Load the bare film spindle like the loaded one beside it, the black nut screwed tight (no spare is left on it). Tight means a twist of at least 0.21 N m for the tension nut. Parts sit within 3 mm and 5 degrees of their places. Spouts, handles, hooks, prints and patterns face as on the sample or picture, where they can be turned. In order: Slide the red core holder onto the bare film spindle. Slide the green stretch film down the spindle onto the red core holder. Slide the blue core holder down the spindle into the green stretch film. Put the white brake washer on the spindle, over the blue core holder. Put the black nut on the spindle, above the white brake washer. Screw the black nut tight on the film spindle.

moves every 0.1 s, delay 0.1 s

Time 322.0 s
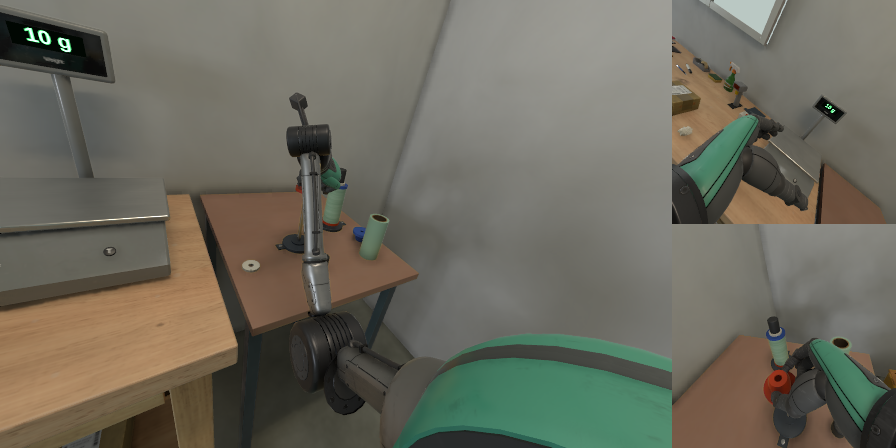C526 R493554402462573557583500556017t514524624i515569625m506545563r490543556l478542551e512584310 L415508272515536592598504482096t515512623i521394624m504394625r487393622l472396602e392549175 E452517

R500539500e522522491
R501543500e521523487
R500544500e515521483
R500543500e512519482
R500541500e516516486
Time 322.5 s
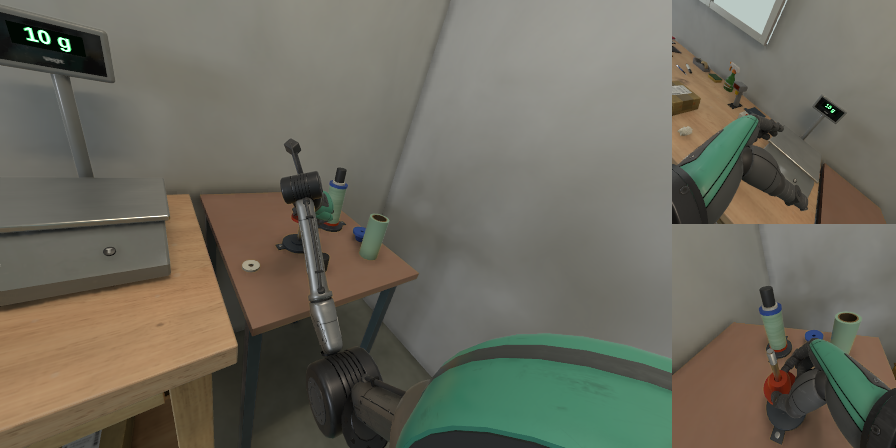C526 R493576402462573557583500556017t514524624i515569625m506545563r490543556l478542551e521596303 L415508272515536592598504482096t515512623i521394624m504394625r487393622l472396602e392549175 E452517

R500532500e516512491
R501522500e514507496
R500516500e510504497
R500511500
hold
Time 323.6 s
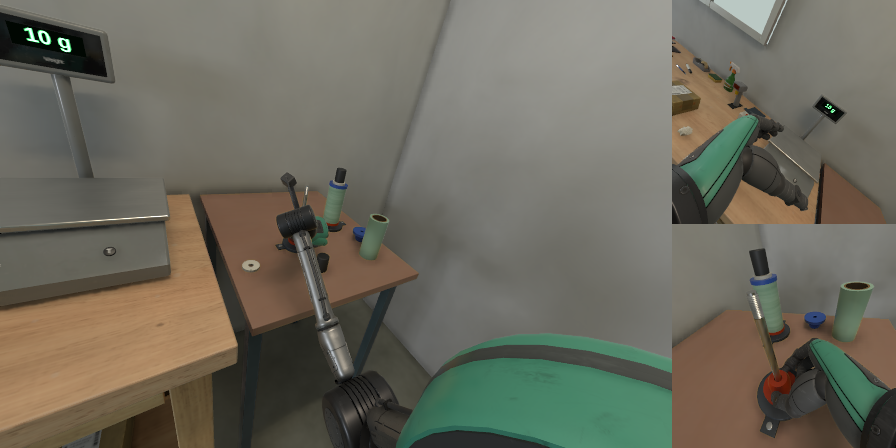C526 R493591402462573557583500556018t514524624i515569625m506545563r490543556l478542551e529602298 L415508272515536592598504482096t515512623i521394624m504394625r487393622l472396602e392549175 E452517

R500500500i499501500
Rt500498500i500502500
Rt500498500i500502500
Rt500494500i500506500m500500502r500499501l500499501
R500500500t500492500i500507500m500499506r500499502
Rr500498506l501498505
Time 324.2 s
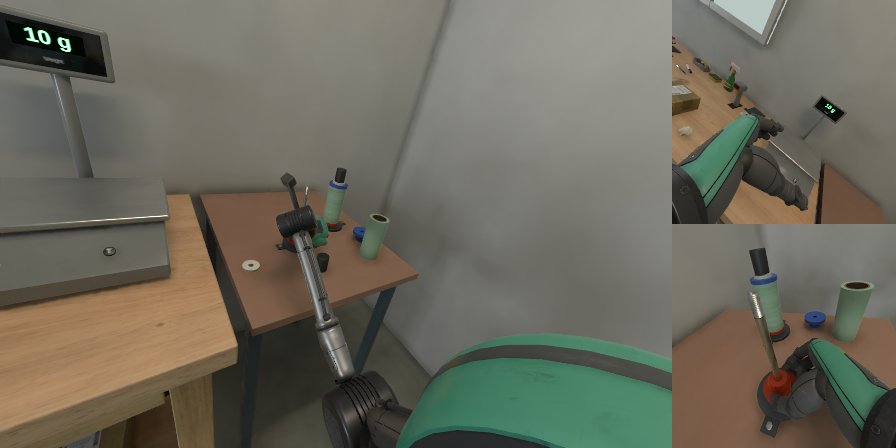C526 R493592402462573557583500556026t514519624i515575625m506544564r490542556l478541551e529602298 L415508272515536592598504482096t515512623i521394624m504394625r487393622l472396602e392549175 E452517

Rt501497500m500500506r500499504l501499504
R501498499t501499500i501502500m500500506r500497504l501499506
R504493495t500494500i500507500r500498503
R508486491t500491500i500510500r500499503l500499504
R513478491m500500501l500500502
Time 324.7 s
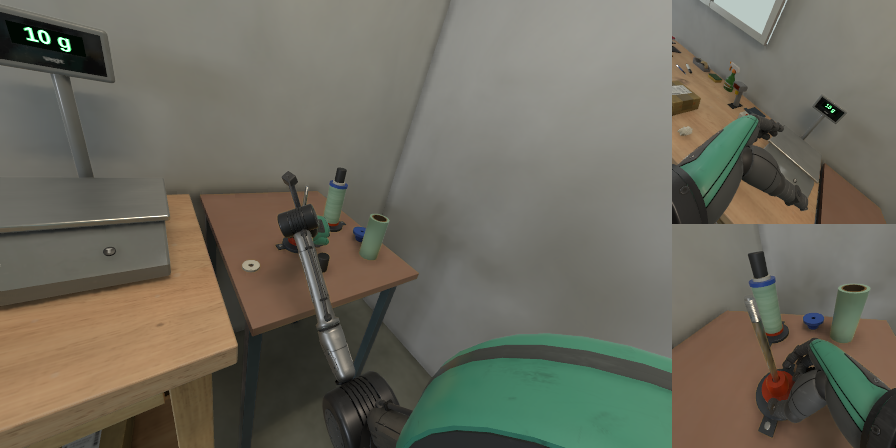C526 R495590401462573557583500556036t515512624i515582625m506544573r490539563l479539558e529602297 L415508272515536592598504482096t515512623i521394624m504394625r487393622l472396602e392549175 E452517

R519470493r500501502
R525464494
R530461495
R535462495501502500500r500500501e510491515
R538466495502505501500
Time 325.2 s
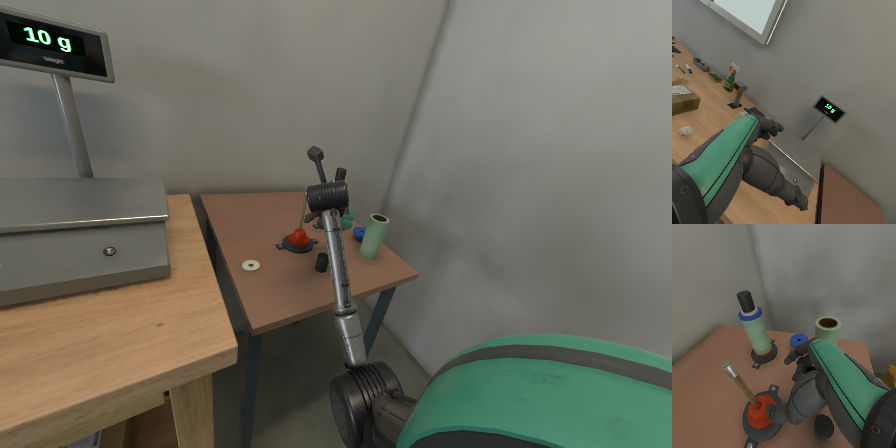C526 R507572397462573557583500556046t515505624i515589625m506544574r490540565l478539559e531600301 L415508272515536592598504482096t515512623i521394624m504394625r487393622l472396602e392549175 E452517

R542471495503509502500
R545477494505512502500
R548487494505513502500
R549496495505513502500
R545504496505512502500e516510489
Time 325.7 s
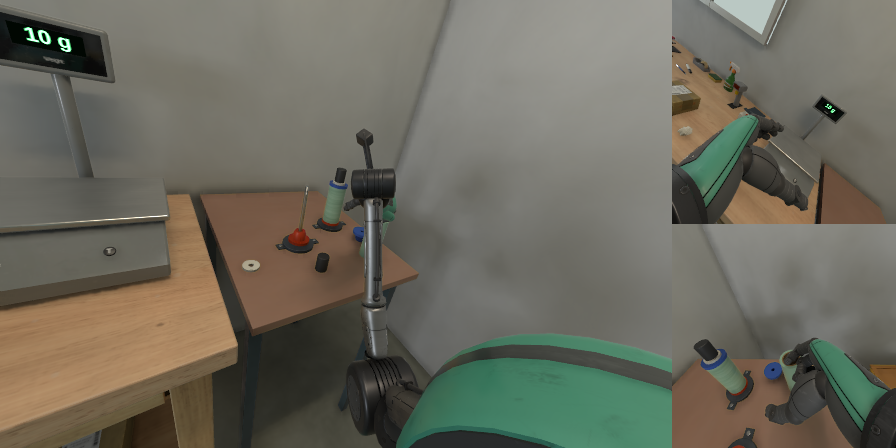C526 R532560394471567569592500539046t515505624i515589625m506544574r490540566l478539559e536598305 L415508272515536592598504482096t515512623i521394624m504394625r487393622l472396602e392549175 E452517

R539509496504510502500e515511486
R529509497503508501500
R518506498502506501500
R508503499
R503501499
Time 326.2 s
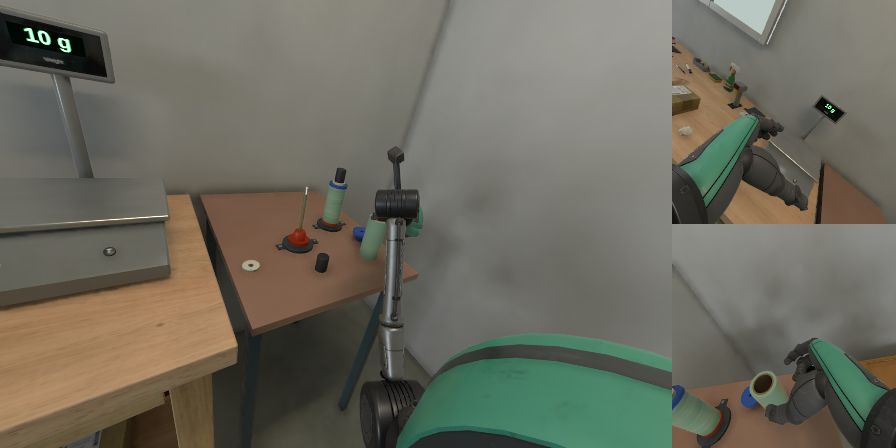C526 R548563392480562576597500524046t515505624i515589625m506544574r490540566l478539559e542602299 L415508272515536592598504482096t515512623i521394624m504394625r487393622l472396602e392549175 E452517

hold
R500500500
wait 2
R498504504
R497508509
R497511513
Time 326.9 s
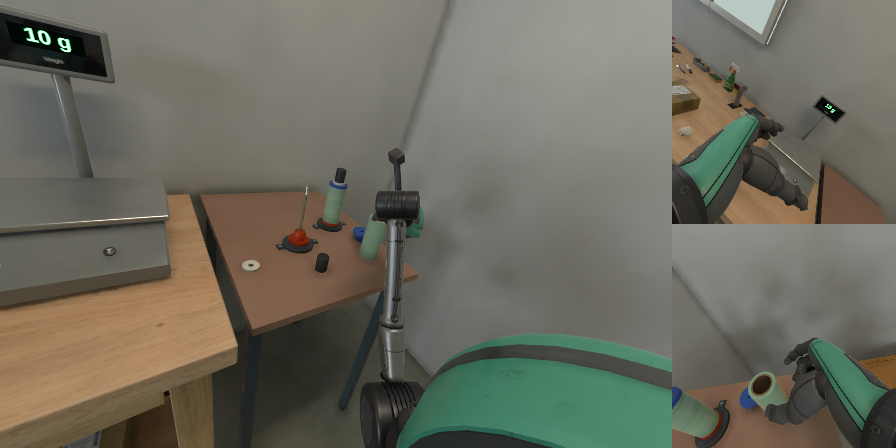C526 R548564393481562576597500524046t515505624i515589625m506544574r490540566l478539559e542603298 L415508272515536592598504482096t515512623i521394624m504394625r487393622l472396602e392549175 E452517

R496512515
R496511514
R497509512t500503500i500496500
R497508510t500506500i500494500
R497506508i500494500
